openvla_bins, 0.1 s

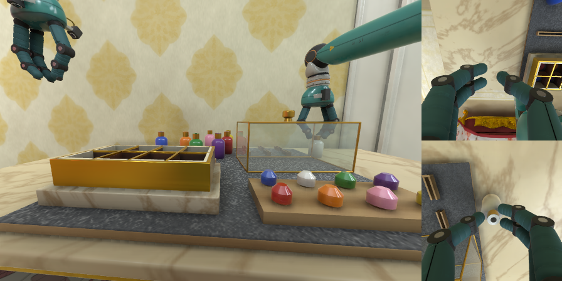R 342 -22 458, 5 99 12, 100 -4 -8, 20, tips 0 -19 146, 12 17 147, -12 19 146. L -341 -145 298, 1 99 14, 100 1 -10, 13, tips 0 16 146, 12 -14 147, -12 -14 147. Base. Head 5 8. Camera 918, 0 -99 -14

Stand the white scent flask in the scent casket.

128 128 128 128 128 128 22 128 129 128 128 126 128 128 127 128 128 128 128 128 128 128 26 128 128 128 128 128 128 128 128 128 128 128 128 128 128
